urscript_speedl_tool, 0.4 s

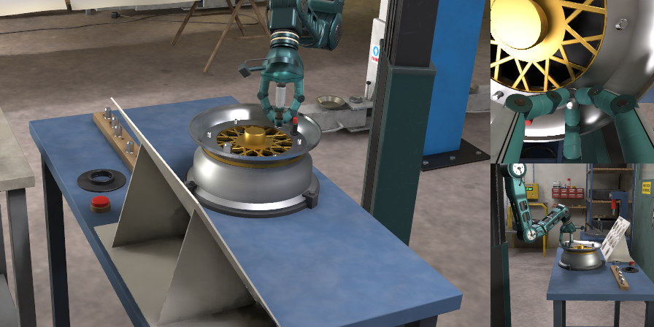R 105 686 1645, 0 100 0, 8 0 100, 9, tips 0 -13 152, 11 6 151, -11 6 152. Base. Camera 813, 2 44 90, 100 -4 0

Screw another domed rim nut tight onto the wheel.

speedl(in_tool([0.000, -0.001, -0.006, -0.01, 0.00, 0.08]), a=5)
rq_move(201)
set_thumb([0.000, -0.007, 0.007])
set_index([0.006, 0.004, 0.010])
set_middle([-0.006, 0.004, 0.011])
set_base([0.000, 0.000, 0.000])
